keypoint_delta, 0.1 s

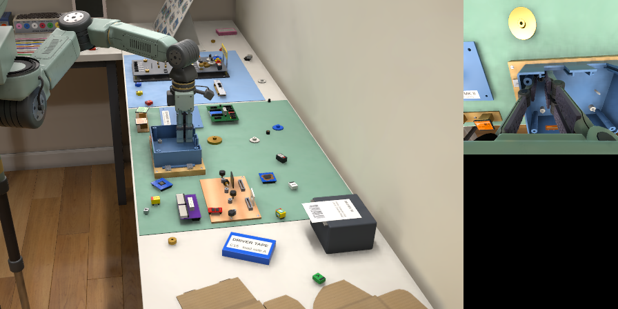R -122 756 1499, -1 100 0, 13 0 -99, 15. Base. Camera 1578, 1 48 88, 100 -2 0

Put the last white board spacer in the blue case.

R500496500499501511501501489 B500500500
